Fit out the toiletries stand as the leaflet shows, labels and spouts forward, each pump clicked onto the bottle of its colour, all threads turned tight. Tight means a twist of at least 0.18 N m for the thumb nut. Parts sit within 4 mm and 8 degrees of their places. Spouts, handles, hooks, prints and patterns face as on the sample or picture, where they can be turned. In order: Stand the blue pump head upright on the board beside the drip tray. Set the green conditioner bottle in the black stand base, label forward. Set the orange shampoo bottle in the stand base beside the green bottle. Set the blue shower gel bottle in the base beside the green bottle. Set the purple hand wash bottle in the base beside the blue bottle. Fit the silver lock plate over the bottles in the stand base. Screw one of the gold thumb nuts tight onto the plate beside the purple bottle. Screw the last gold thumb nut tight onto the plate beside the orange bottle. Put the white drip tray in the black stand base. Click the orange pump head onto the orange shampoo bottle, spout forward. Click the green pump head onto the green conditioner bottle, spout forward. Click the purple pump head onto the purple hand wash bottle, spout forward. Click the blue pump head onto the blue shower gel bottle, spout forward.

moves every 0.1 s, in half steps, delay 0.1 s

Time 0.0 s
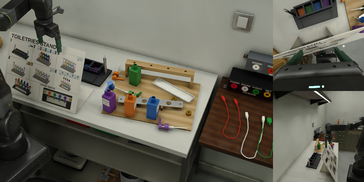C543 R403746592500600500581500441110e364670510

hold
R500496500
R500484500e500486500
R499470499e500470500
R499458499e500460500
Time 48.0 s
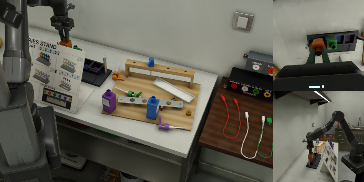C543 R409772645500600500591500458021e388658574

R501498497
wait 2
R502502499
R502506499500502500500
R502508499
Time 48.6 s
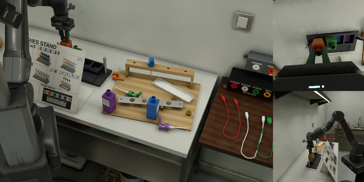C543 R410773645500600500590500457021e388659574

R499508498
R499508498
R499510498
R501510497
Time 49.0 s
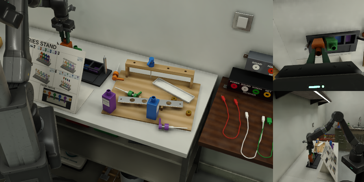C543 R410776645500600500590500457021e388660575

R499508496
R498508497
R499508498
R499508498
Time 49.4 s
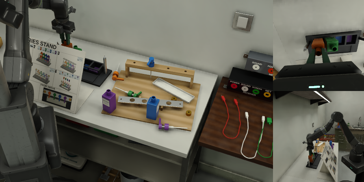C543 R410778645500600500590500457021e388661576

R499508498
R499510498
R499510498
R499508498
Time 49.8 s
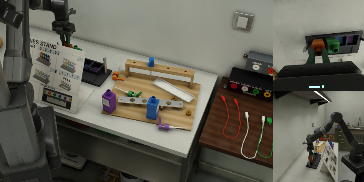C543 R410780645500600500590500457021e388662578

R499508498
R501508497
R501508497
R498506497
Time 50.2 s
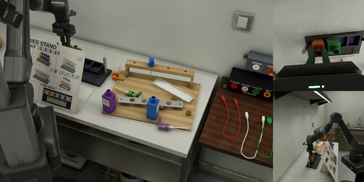C543 R410782645500600500590500457021e389663579

R499498498
hold
hold
hold
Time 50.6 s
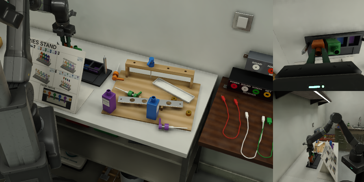C543 R410782645500600500590500457021e389663579

hold
hold
R498498497500500500523
hold
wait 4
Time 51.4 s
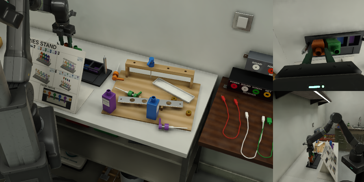C543 R410782645500600500590500457044e388663579

hold
R499490498
R499478498
R499458498
R501442497
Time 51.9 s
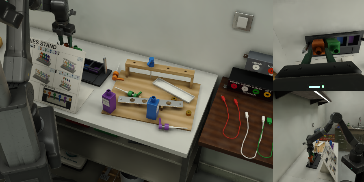C543 R410779645500600500590500457044e388661576

R518440480500492500500
R542452459500482500500
R568474437500470500500
R586492420500462500500
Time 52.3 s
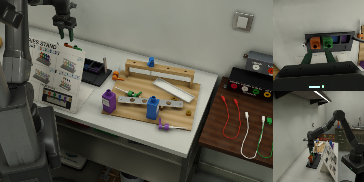C543 R416768640500600500594500466044e392654567

R596502410498460501500
R598504409500458500500
R596504410499458498500
R596504410499458498500
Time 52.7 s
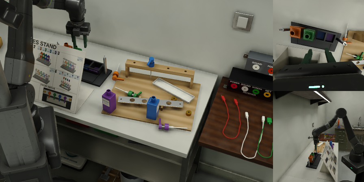C543 R437769621499600500600501496044e401651559

R596504410500458500500
R598504409500458500500
R598504409499458498500
R596504410499458498500
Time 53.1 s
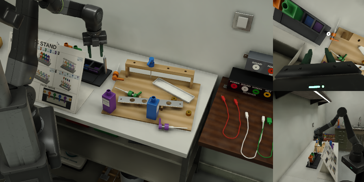C543 R459770602499600500596501527044e411650552

R596504410499458498500
R597504412501458497500
R597504412499458498500
R596504410499458498500
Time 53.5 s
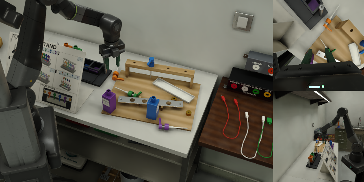C543 R480771583499600501583500555044e422651546

R597504412499458498500
R597504412500458500500
R595504413500458500500
R592504415499458498500
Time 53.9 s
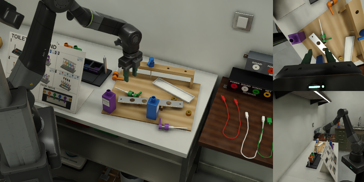C543 R501772563499600500562501578044e435655539

R582504425499464498500
R566502438499470498500
R549502454501478497500
R533500470501486497500
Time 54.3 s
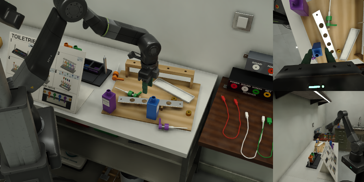C543 R518773548499600500540500592044e445660534

R518500483500492500500
R507498493500496500500
R501500497
hold
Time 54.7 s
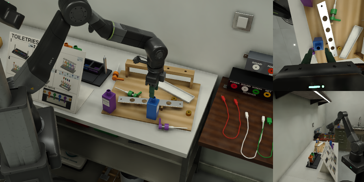C543 R522773545499600501535500594044e447661533

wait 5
R497498502
hold
R497500502
R498500501
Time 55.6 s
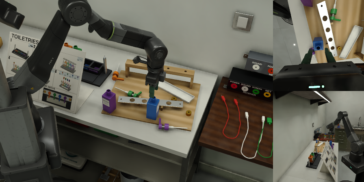C543 R522773545500600500535500594044e447661533

hold
R498498501500498500497
R497506499499498498496
R497516499499500498500
R499530498500502500497
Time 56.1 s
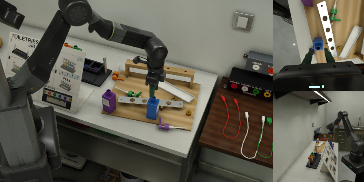C543 R522774545500600500534500594040e448662534

R499540498
R499538498499500498497
R497528499
R498516501500500500497
